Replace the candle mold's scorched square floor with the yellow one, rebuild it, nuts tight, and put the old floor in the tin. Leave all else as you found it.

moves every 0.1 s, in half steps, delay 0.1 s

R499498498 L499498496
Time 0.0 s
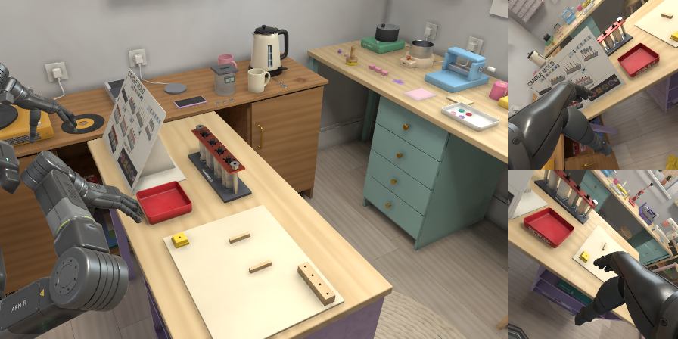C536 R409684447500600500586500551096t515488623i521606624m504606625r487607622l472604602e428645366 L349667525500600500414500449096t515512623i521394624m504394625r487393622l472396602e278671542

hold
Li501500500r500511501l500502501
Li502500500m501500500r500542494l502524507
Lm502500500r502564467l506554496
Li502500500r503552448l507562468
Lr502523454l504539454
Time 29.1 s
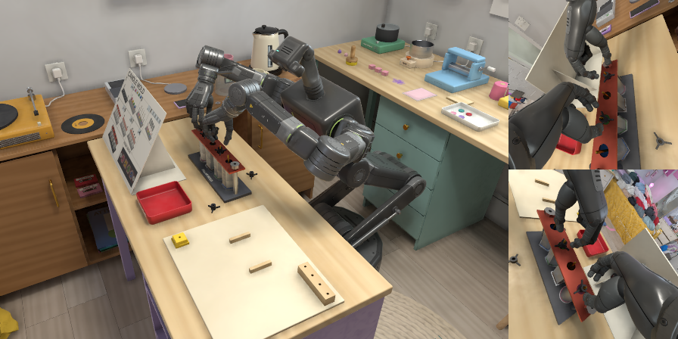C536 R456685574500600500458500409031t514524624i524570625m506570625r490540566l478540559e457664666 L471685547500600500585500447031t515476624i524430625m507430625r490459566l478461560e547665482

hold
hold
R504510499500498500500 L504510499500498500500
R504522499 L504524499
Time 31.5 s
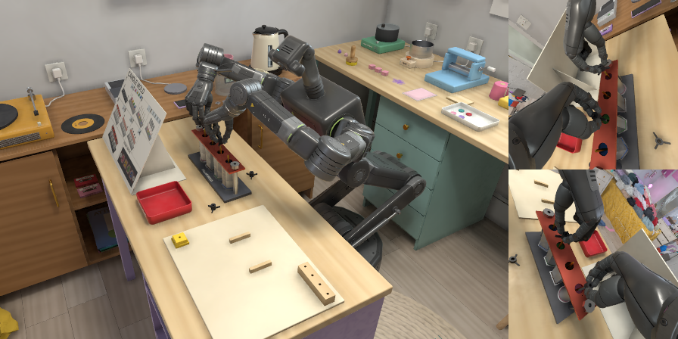C536 R454682576500600500456500410008t515534624i523558625m506556625r490540561l479540555e457663667 L473683546500600500584500446007t514466624i524445625m506443624r490459561l479460555e548665481

R463460555501542502500l500501498 L564486483500532500500l500500498
R456484569500550500500i500496498m500495498r500501497l500501498 L578516483500536500500
R461526562500544500500t500509497l500501498 L576544482499536498500t502492497r500499497l500499498
R469568546500532500500t500510497r500501498l500501498 L570566482499532498500t502491497i498506498m500503499
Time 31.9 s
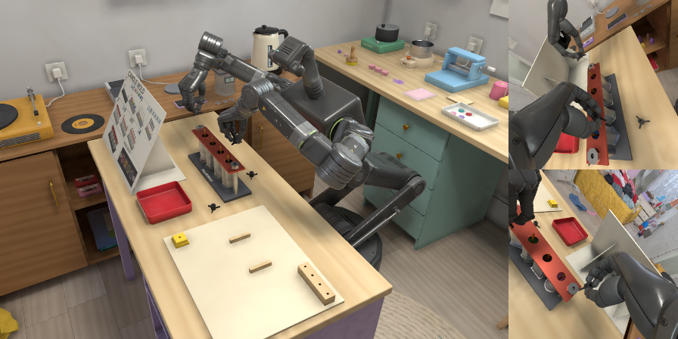C536 R446679588500600499430499428007t515535624i524558625m506556625r490541558l478541553e460662676 L487685543499600499569500428007t514466624i524445625m506443624r490459559l479460553e557671476

R479596530502522499500i499496499m500494498r500501498 L560582484501528498500t502490497
R487602520502514501500m500494497l500500499 L553588488502524499500i498507498m500504499r499499499l500499499e528546482
R492604517501512502500r500501499 L547586490500522500500e524538488
R493596514500510500500 L539580490500520500500r500499499e518532491
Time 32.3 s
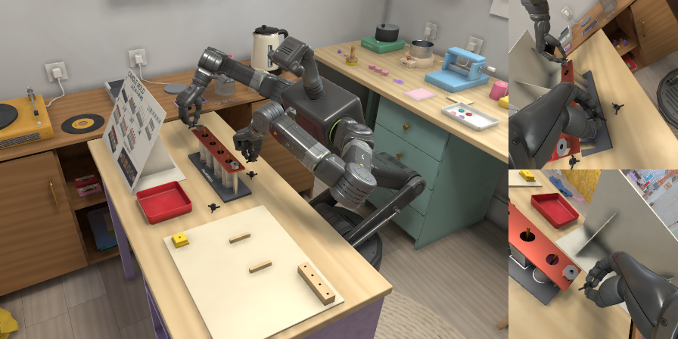C536 R442699594500600500422500438007t516535624i524558625m506556625r490542556l478542551e460672683 L498702540499600500555500416007t514465624i524445626m506443625r490458557l478459551e567682470

R495582512500508500500 L529568492500516500500r500499499l500499500
R496566507500506500500 L521560494500510500500
R499554502500504500500 L515550496
R501548502e510520524 L511546495499502498500
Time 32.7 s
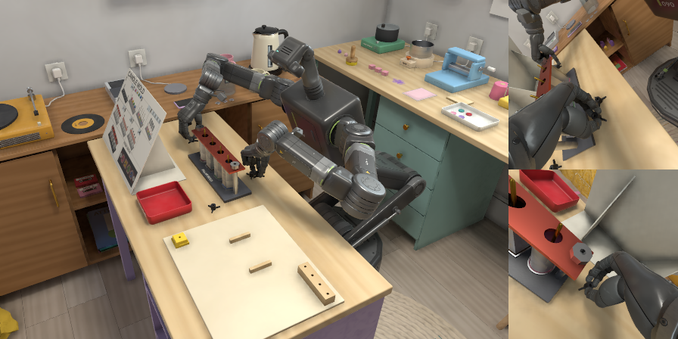C536 R441714596500600500419500441007t516535624i524558625m506556625r490542556l478542551e460678686 L502715539499600499548500412007t514465624i524445626m506443625r490457556l478458551e572688469

R502540499 L505540497
R502530499t500506498i499497499m500496498 L501532498t501494498i499504498m500502499
R501520498t500502500i500499500m500499500 L502520499t500499500i500501500m500501500
R501510498t500499500i500501500m500501500 L502510499t500501500i500499500m500499500
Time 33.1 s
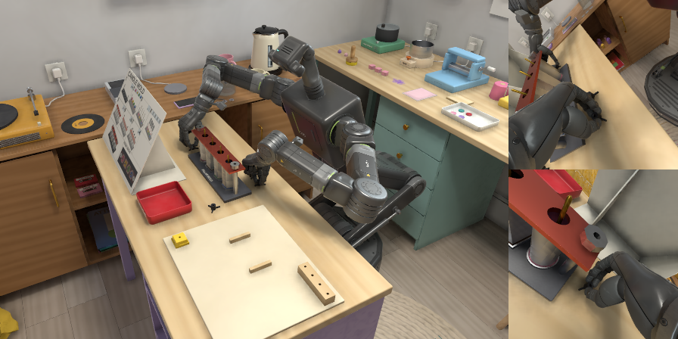C536 R440720596500600500419500442008t516534624i524558625m507556625r490542556l478542551e461680687 L503721539500600499547499412008t514466624i524444626m506443625r490457556l478458551e573691469

Rt500499500i500502500m500502500 Lt500501500i500498500m500498500
Rt500498500i500503500m500502500 Lt500502500i500498500m500497500
Rt500498500i500503500m500503500 L503502497t500502500i500497500m500497500
Rt500494500i500507500m500510500r500499502l500499501 Lt501507500i500490500m500493500r500501502l500501501
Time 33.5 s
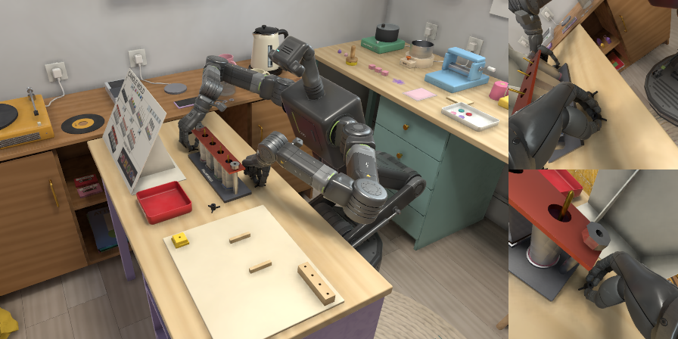C536 R440721596500600500419500442012t516532624i524560625m506558626r490542556l478542551e461680687 L503721539500600499547499412012t514468624i524442626m506440625r490457556l478458551e573691469

Rt500492500i500512500m500512500r500498506l500500503 Lt501509500i500487499m500491500r500501504l501502505
R504500499i500513500m500509500r500500505l500499504 Lt501506500i500490499m500492500l500501503
Ri499510500r500499503 Li500495500r500501506l501502506
Rr500500502l501498505
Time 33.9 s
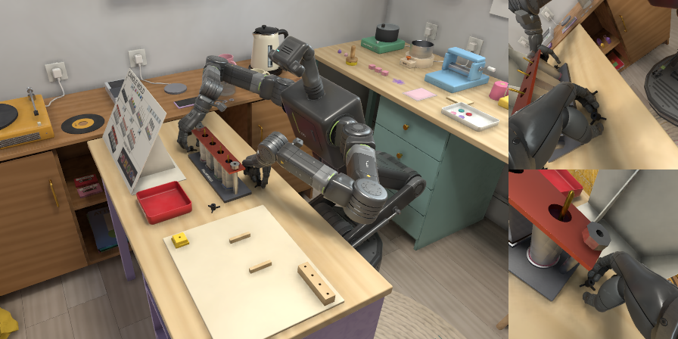C536 R441721596500600500419500442031t515525624i524572625m506569626r490541561l478541554e461680687 L503722539500600499547499412030t515476624i524430625m506431625r490458560l478460555e573691469

Ri500498500l501498503 Lr500501505
Ri501495500r500500502l501499503 Lr500500502l500500502
R501496498t500495500i501500500m500505500r500500502l500500502 L502496499t500505500i500496500m500495500r500500502
R501484498 L502484499
